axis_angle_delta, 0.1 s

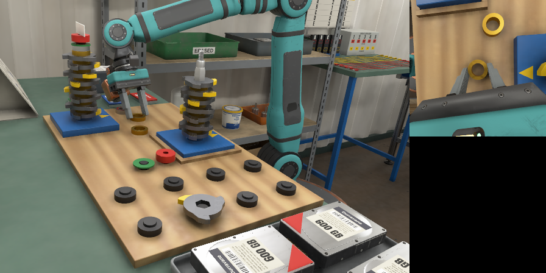R 625 83 892, -17 42 -89, 93 37 0, 43. Camera 833 1107 1255, -35 -86 -38, -93 35 8

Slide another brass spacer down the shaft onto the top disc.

position: 0.0 0.0 0.0; rotation: -0.37 -0.93 0.06 0.1; gripper: 3.1
